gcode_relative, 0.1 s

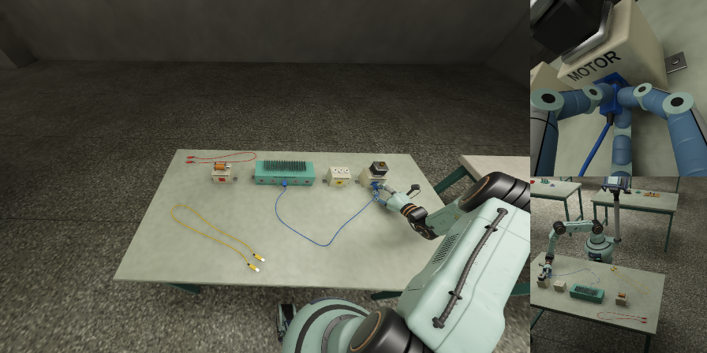R 545 -325 39, 91 30 -28, -14 -43 -89, 7, tips 0 -14 143, 6 4 142, -8 10 144. Base. Camera 44 211 736, 63 1 -78, 1 -100 0

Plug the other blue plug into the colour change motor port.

G91 G1 X-0.5 Y-0.1 Z-0.3 A0.0 B2.7 C0.0 S10.8
